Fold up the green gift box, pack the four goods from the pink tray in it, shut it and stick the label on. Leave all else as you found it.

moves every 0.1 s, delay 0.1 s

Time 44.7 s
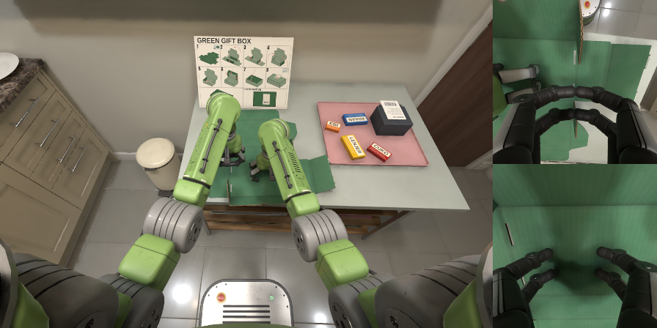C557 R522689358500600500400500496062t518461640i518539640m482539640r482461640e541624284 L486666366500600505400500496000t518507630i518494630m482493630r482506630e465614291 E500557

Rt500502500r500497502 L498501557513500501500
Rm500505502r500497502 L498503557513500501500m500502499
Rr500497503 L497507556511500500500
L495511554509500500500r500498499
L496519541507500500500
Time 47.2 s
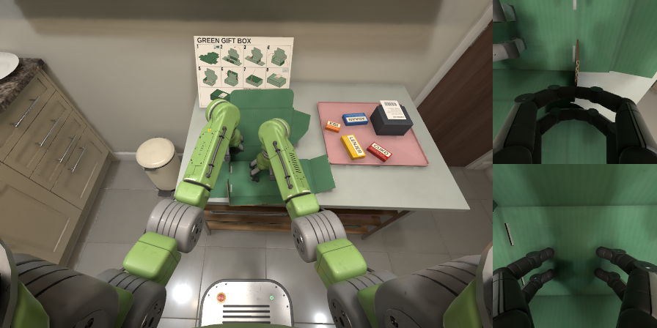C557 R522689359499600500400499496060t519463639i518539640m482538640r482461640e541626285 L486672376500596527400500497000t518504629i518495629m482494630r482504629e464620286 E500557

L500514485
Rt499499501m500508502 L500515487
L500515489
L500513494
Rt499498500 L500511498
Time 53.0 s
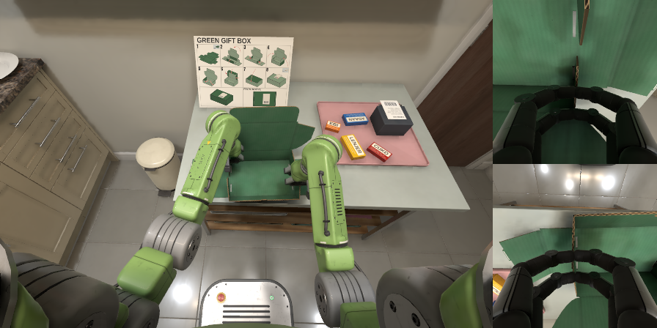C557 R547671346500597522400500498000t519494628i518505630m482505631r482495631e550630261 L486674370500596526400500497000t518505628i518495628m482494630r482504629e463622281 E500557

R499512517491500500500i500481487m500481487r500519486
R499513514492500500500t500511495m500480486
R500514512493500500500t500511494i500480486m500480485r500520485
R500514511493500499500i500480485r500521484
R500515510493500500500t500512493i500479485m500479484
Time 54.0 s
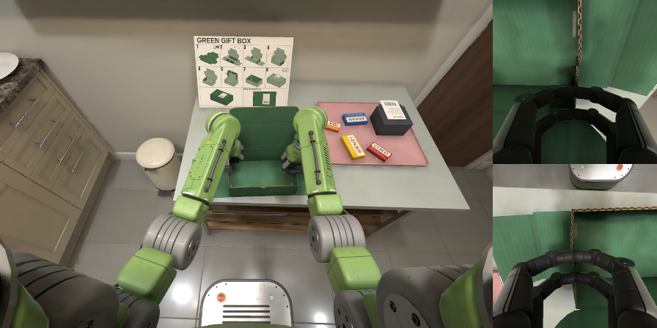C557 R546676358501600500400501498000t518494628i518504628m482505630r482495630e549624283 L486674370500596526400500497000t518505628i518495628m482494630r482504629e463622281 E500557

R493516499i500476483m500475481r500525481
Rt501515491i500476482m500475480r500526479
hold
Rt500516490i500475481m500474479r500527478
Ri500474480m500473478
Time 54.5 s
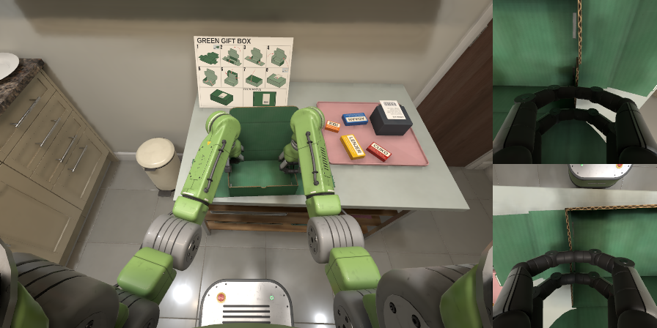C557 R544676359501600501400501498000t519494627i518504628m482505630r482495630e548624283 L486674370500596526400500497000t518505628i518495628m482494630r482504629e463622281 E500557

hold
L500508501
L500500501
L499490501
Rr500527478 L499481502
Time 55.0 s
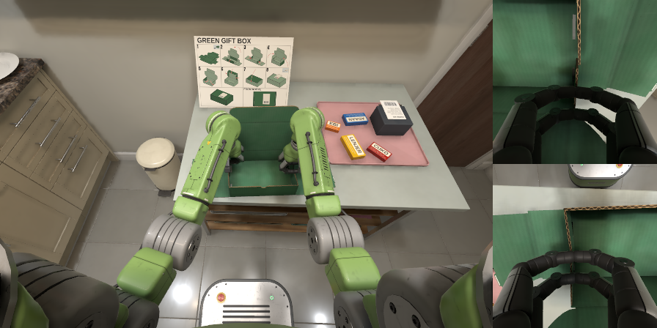C557 R544676359501600502400501498000t518494628i518504628m482505630r482495630e549624282 L486672369500597526400500497000t518505629i518495629m482494630r482504629e463622281 E500557

L496478501500500499500
L486482497497500497500
L473488493494501494500
L462494489491501492500
L457497487490501492500t500487490i500521484m500522483r500479483
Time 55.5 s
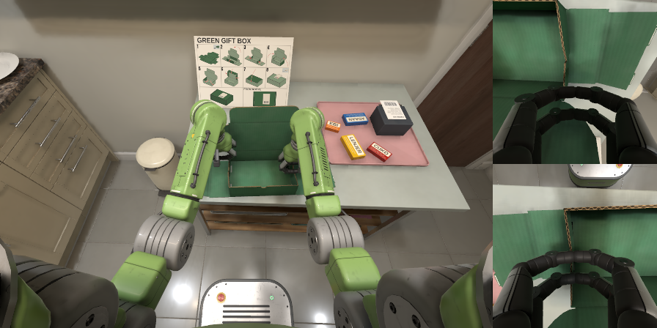C557 R544676359501600502400501498000t518494628i518504628m482505630r482495630e548624282 L476664366507598520400508498000t518505629i518495629m482494630r482504629e458619280 E500557

L456502487490501492500t500491493i500515489m500517488r500484488
L455507487490501491500t500495497i500509494m500511493r500490493
L455510487490501491500t500500499i500503498m500504497r500496497
L459512487490502492500t500502500i500499500m500500499r500501499
L474509492494501495500t500502500i500499500m500500499
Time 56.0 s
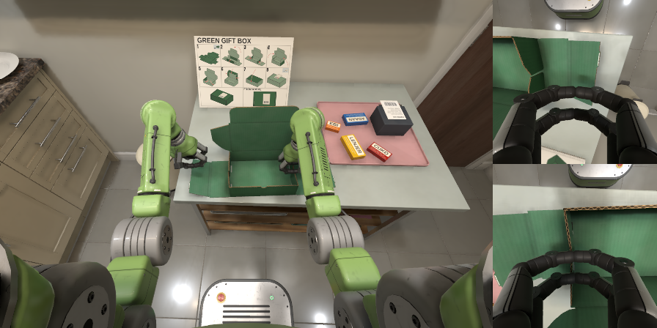C557 R544676359501600502400501498000t518494628i518504628m482505630r482495630e549624282 L453667357523597503403523498000t518507629i518494629m482493630r482506630e448616280 E500557

Lm500500499
hold
L502501502499500501500t500493495i500510493m500511493r500489493
Lt500486490i500519484m500520484r500480484
Lt500485489i500521482m500522482r500478482
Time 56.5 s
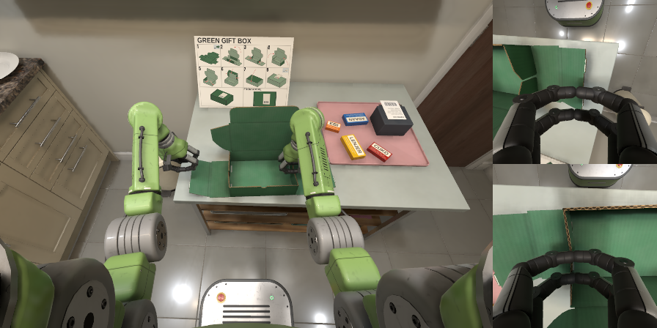C557 R544676359501600502400501498000t518494628i518504628m482505630r482495630e549624282 L451668356524597501403524497000t518506628i518495628m482494628r482505628e447616281 E500557

L501502502t500489491i500517486m500518485r500482485
L501508502t500497495i500508492m500509491r500491491
L502516501t500512502i500491500m500492499r500509500
L502521501t500521504i500478503m500479503r500522503
L502523501t500520505i500477505m500478504r500523505
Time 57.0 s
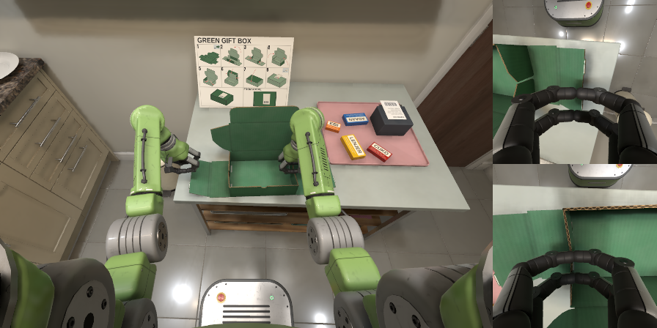C557 R544676359501600502400501498000t518494628i518504628m482505630r482495630e549624282 L451673356524597501403524497012t518516629i518488627m482488627r482512627e447618280 E500557

L501525501t500511502i500485503m500485503r500515503
L501528501t500502500i500495501m500495501r500505501
L501531502
L501532502t500498499i500501500m500501500r500499500
L501522501m500502500r500498500
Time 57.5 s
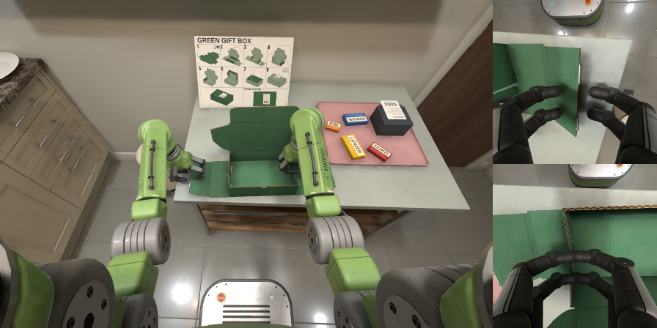C557 R544676359501600502400501498000t518494628i518504628m482505630r482495630e549624282 L451686356524597501403524497036t518526631i518474630m482473631r482526631e447622280 E500557

L502509501i500502500
L510502502t500499500m500502500
L519501502i500502500r500499500
L524500502
L525500502t500499500r500499500
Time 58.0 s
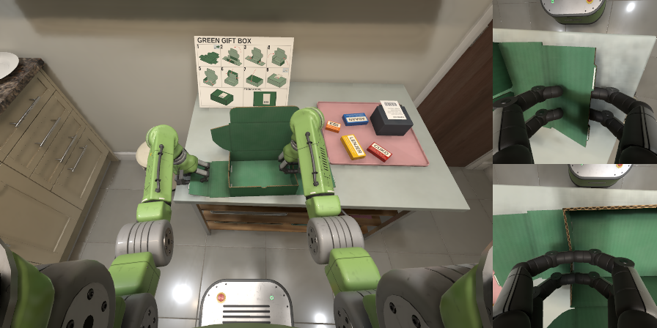C557 R544676359501600502400501497000t518494628i518504628m482505630r482495630e549624282 L457689356524597501403524497032t518524630i518476630m482476630r482524630e449624280 E500557

L525501502m500501500r500499500
L523500503t500498500i500504499m500504499r500496499
L519497502t500495498i500508497m500509497r500491497
L515492502t500493497i500511495m500511495r500489495
L513489502t500495498i500506498m500506498r500492497
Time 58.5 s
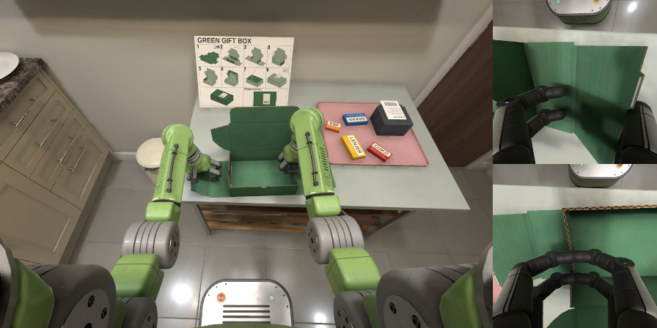C557 R544676359501600502400501498000t518494628i518504628m482505629r482495630e549624282 L467688357524597501403524497021t518520629i518483628m482484628r482520629e453624279 E500557

L512486502500500501500t500498500i500502500m500502500r500495499
L512484502500500502500t500500501i500499502m500499502r500498501
L514482502499500503500t500500501i500498502m500498502r500499501
L516481502499500504500t500500501i500497502m500497502r500499501
L518481502499500504500r500499500
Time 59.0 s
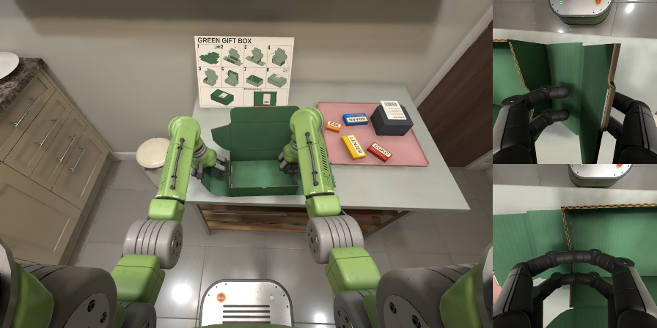C557 R544676359501600502400501498000t518494628i518504628m482505629r482495630e549624282 L473679357520598501402520497019t518520630i518484629m482484629r482519630e455620280 E500557

L521482502500500504500t500501500i500498501m500497501
Rt500516489 L523483503500500504500i500498501r500499500
R501517497 L524486503499501504500r500499500
L525489503499501503500r500499500
L525492503499500502500r500500499e510496506
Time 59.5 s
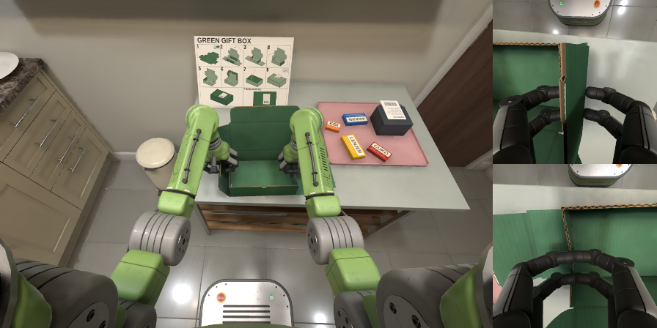C557 R544676359501600502400501498000t518494628i518504629m482505629r482495630e549624282 L483671357513599501401513497023t518521630i518482630m482481630r482520631e460616282 E500557

L524494502500500502500t500501501i500496501m500497501r500502500e510498505
L523497502t500502501i500495501m500496501r500503500e510498505
L522498503500500501500i500496500r500503500e509496505
L515500502t501501500e506497504
L506501501e502499501
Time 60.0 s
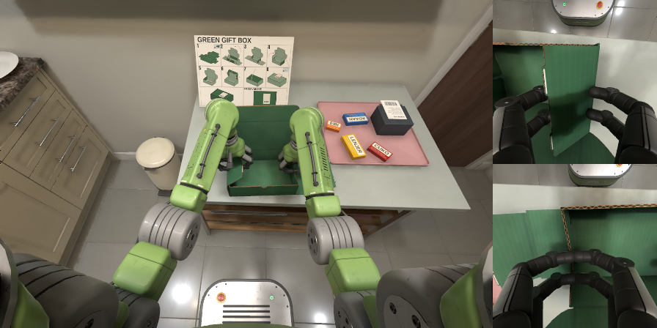C557 R544676359501600502400501498000t518494628i518504629m482505629r482495630e549624282 L493668358510599501401510497032t518526631i518477631m482478631r482524631e465614285 E500557

L486502500t501497499r500499500e494503497
L468501500t500497499e487504494
L459497500e485503493
L461491500
L472479500t500499500
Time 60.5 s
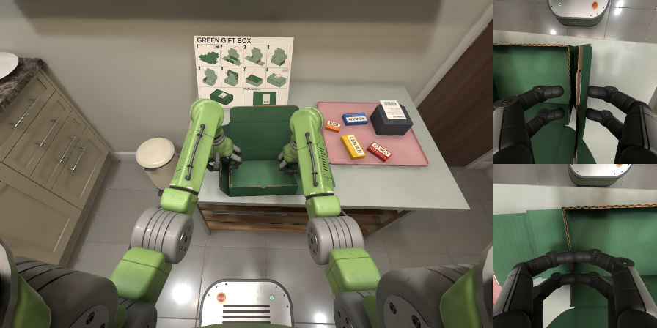C557 R544676359501600502400501498000t518494628i518504629m482505629r482495630e549624282 L479666357511599501401511497030t519523630i518477630m482478631r482524631e459615282 E500557

L485469501
L495477502t499500500
L499491502t500501500
L501500502
hold
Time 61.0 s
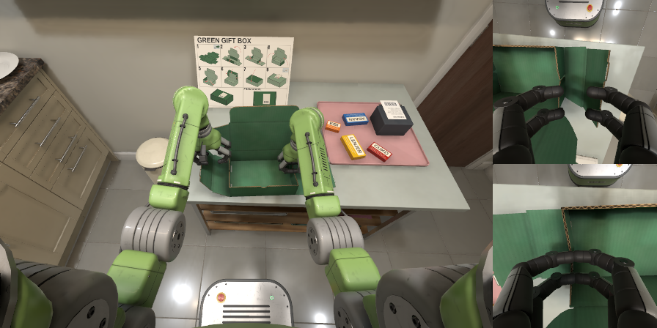C557 R544676359501600502400501498000t518494628i518504629m482505629r482495630e549624282 L474657357511599501401511497030t519523630i518477630m482478631r482523631e457611282 E500557

hold
hold
hold
L502501502
hold
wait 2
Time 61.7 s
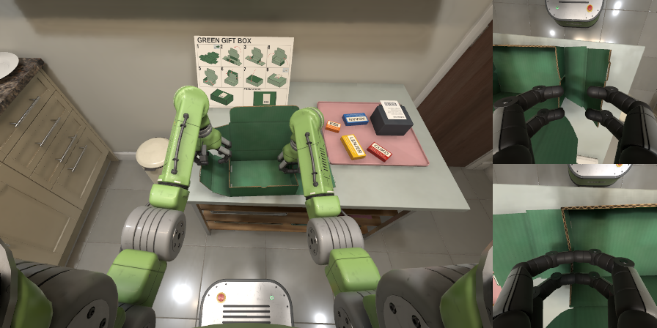C557 R544676359501600502400501498000t518494628i518504629m482505629r482495630e549624282 L475657357511599501401511497030t519523630i518477630m482478631r482523631e458611282 E500557

L488501501503501494500
L475502500507501487500
L467503499508501483500
L467504499508502483500
L466507499508502484500
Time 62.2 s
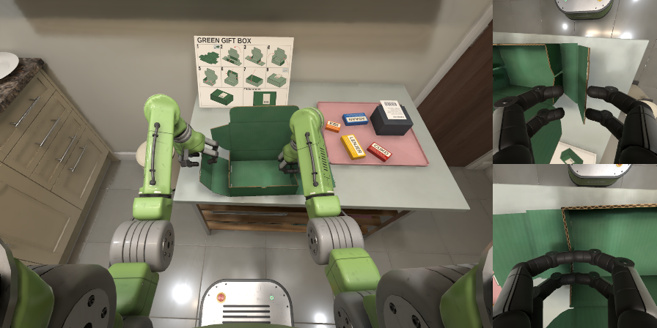C557 R544676359501600502400501498000t518494628i518504629m482505629r482495630e549624282 L463658356532594511405532501030t519523630i518477630m482478631r482523631e450616275 E500557

L467511499507501486500
L470519500505501491500
L475526501
L488532502
L502533502
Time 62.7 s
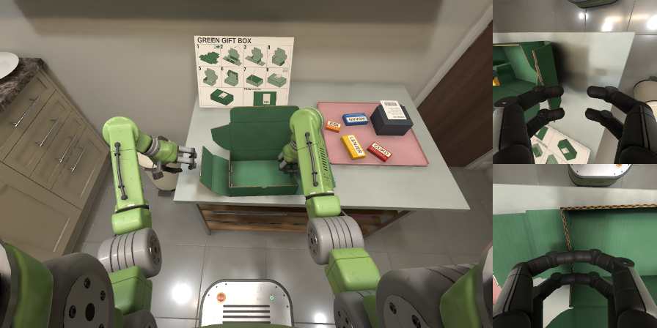C557 R544676359501600502400501498000t518494628i518504629m482505629r482495630e549624282 L450668356545587517411545506030t519523630i518477630m482478631r482523631e444621273 E500557

L513527505
L520518507
L523510509
L524505509500500500500
L524499507500500498500
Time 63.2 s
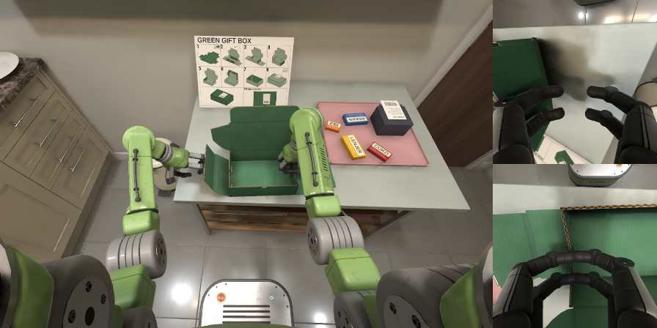C557 R544676359501600502400501498000t518494628i518504629m482505629r482495630e549624282 L458676359545588517411545506030t519523630i518477630m482478631r482523631e447624274 E500557

L524493505500500497500
L523489503500500497500
L524489502500500497500m500499500
L525494502501501496500
L525498503502501496500
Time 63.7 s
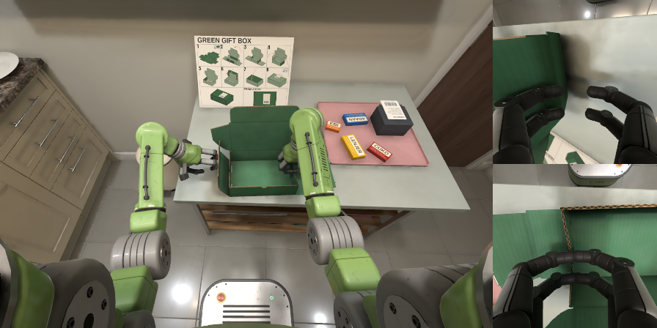C557 R544676359501600502400501498000t518494628i518504629m482505629r482495630e549624282 L470672360550585517413550506030t519523630i518477630m482477631r482523631e449623273 E500557

L525500502503501496500
L524501501503501495500
L522502500503501494500i500499501
L520503499503501495500
L520503499504501497500
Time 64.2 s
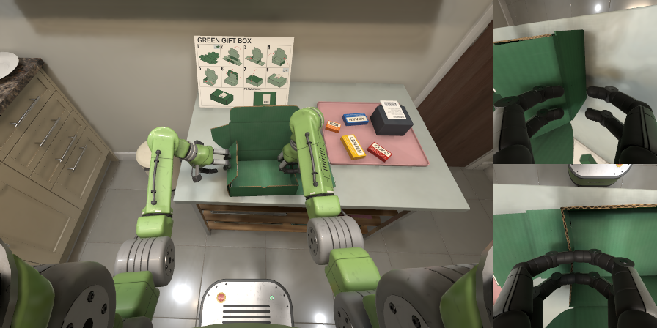C557 R544676359501600502400501498000t518494628i518504629m482505629r482495629e549624282 L482672360558579521418557511030t519523630i518478630m482477631r482523631e451625270 E500557

L520504499506500499500
L518505499509498504500
L517506499512497508500i500493505
L513507499513495512500i500490508
L509509499512493513500i500486510
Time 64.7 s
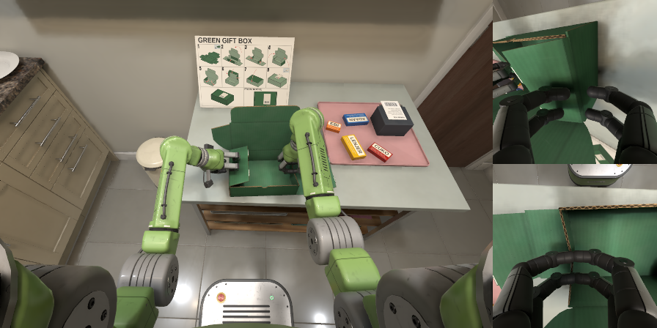C557 R544676359501600503400501498000t518494628i518504629m482505629r482495629e549624282 L489671360550579536414547517021t519523630i518486623m482477631r482523631e454629261 E500557

L506510499512493513500i500484512
L504510499513493514500i500486509
L502506501514492514500
L500505501514492513500i500498502
L500504501514491512500i500502500
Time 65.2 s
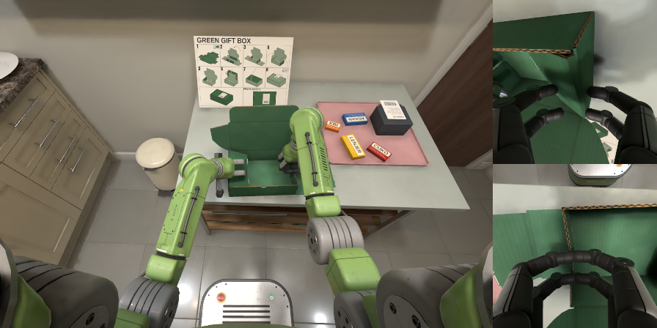C557 R544676359501600502400501498000t518494628i518504629m482505629r482495630e549624282 L489673359526576559404523514040t519523630i518467635m482477631r482523631e453632249 E500557

L500504501514491511500i500505499
L500504501514491510500i500507498
L499504502514491510500i500508497
L496503502513491509500i500508497
L493501502512492508500i500508497
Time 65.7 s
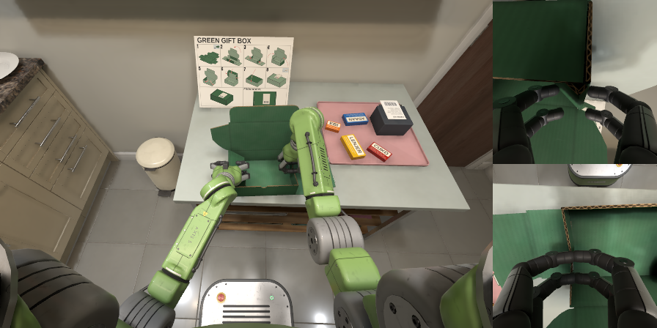C557 R544676359501600502400501498000t518494628i518504629m482505629r482495630e549624282 L488674360506564576400506503036t519523630i518471633m482477631r482523631e451634244 E500557

L494501502508495505500i500508497
L496502502i500508497
hold
Li500509496
hold
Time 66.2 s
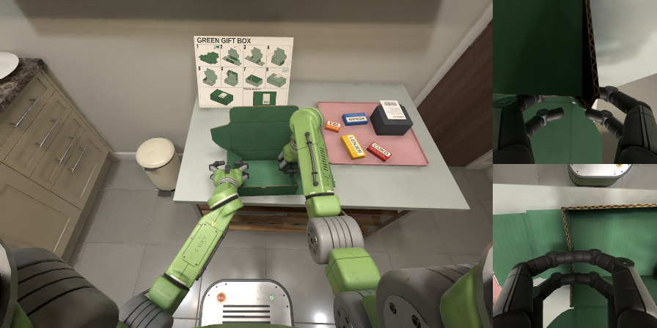C557 R544676359501600502400501498000t518494628i518504629m482505629r482495630e548624282 L487673360498557582400501497034t519523630i518473632m482477631r482523631e450635242 E500557

Li500510496
Li500510496
Li500510496
Li500510496
Li500510496
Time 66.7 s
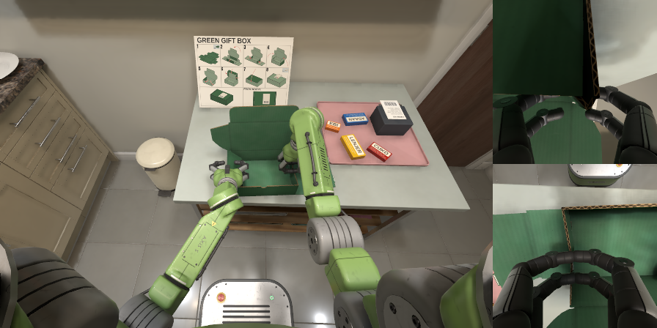C557 R544676359501600502400501498000t518494628i518504629m482505629r482495630e548624282 L487673360498557582400501497032t519523630i518476631m482477631r482523631e450635242 E500557

hold
Li500510496
hold
Lt500495500i500503499m500505500r500495500
Li500501500
Li500501500m500505500r500495500
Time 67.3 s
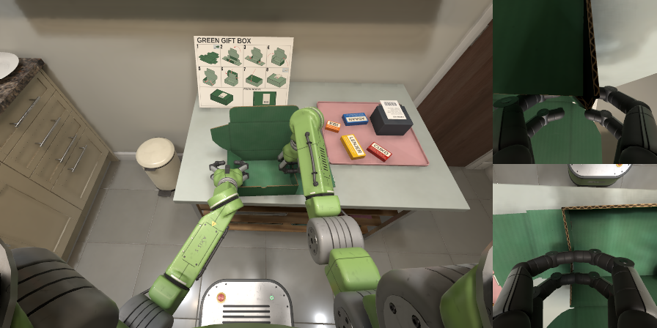C557 R544676359501600502400501498000t518494628i518504629m482505629r482495630e548624282 L487673360498557582400501497028t519520630i518475631m482480631r482520631e450635242 E500557

Lt500498500i500501500m500505500r500495500
Lt500498500i500501500m500505500r500495500
Lt500498500i500501500m500505500r500495500
Lt500497500m500505500r500495500
Lt500497500i500501500m500505500r500495500
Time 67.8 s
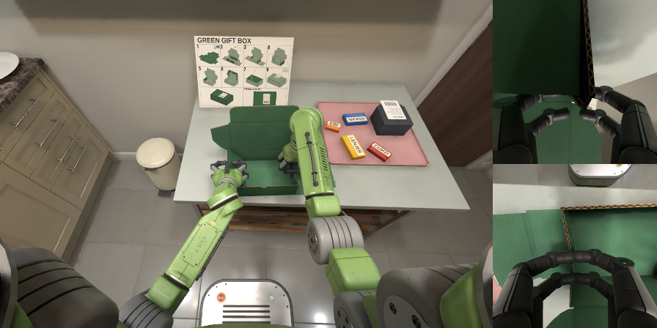C557 R544676359501600502400501498000t518494628i518504629m482505629r482495630e549624282 L486673360498557582400501497026t519516631i518474631m482487631r482513631e450635242 E500557

Lt500497500m500505500r500495500
Lt500502500m500505500r500495500
Lm500505500r500495500
Lt500501499m500501499r500499499
Lt500494497i500509496m500507495r500493495
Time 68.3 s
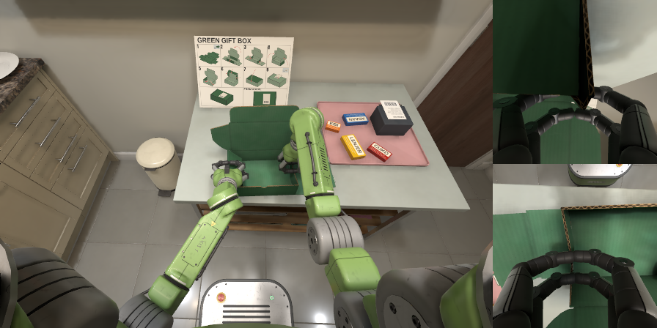C557 R544676359501600502400501498000t518494628i518504629m482505629r482495630e549624282 L486673360498557582400501497027t519517630i518474631m482493631r482507631e450635242 E500557

Lt500489494i500517492m500513490r500487490
Lt500487493i500522489m500518487r500483487
Lm500517488
Lt499490495i500515494m500518488r500482488
L500502501t499490495m500519488r500481488
